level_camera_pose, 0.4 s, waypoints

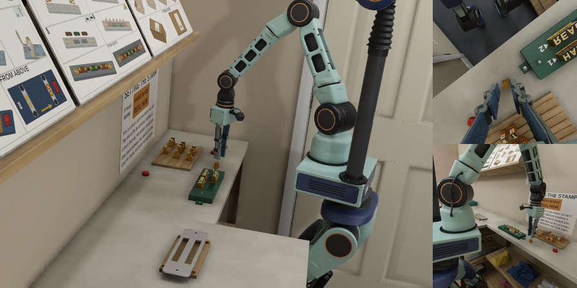R 91 779 2029, 0 100 0, -53 0 -85, 24. Base. Camera 1665, 3 35 94, 100 -10 0
R523695757500600500447500415024 B500500500

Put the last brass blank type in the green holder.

R522702757501600499448500414024
